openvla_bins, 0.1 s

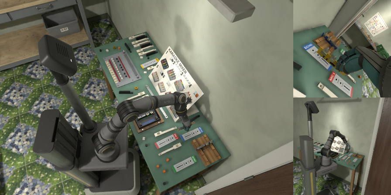R 230 174 1211, -1 50 87, 43 79 -45, 5, tips 13 32 104, 19 49 105, 6 49 105. Base. Camera 1247, 1 -51 -86

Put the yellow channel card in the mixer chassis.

111 120 132 128 128 128 0 128 128 128 128 128 128 128 128 128 128 128 128
